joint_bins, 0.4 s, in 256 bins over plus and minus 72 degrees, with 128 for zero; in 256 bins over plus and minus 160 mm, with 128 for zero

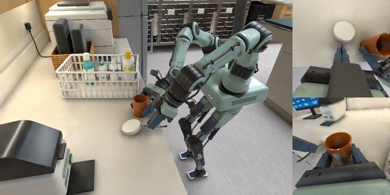R joints -45 65 2 68 44 -28 121, 506 338 27, 79 51 -33, 54 -84 1, 60. L joints 43 25 22 73 -2 48 -42, 478 440 31, 47 -15 -87, -19 -98 7, 6. Torso joints 287. Camera 602 943 489, -17 -82 -55, -98 20 1

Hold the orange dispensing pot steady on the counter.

128 128 128 128 128 128 128 135 112 140 119 97 112 166 140 0 128
